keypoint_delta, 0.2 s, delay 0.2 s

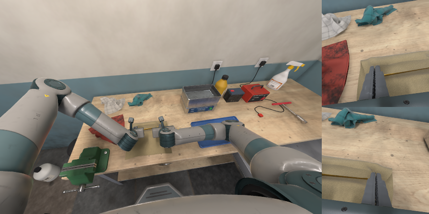R 1 653 404, -11 71 70, 99 1 14, 3. L -173 649 382, -10 73 68, 99 0 15, 3. Base. Head -8 48. Camera 1580, 0 75 67, 100 0 0

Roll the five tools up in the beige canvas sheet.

R501500502499506494508505495 L499501500503504497494503496 B500500500
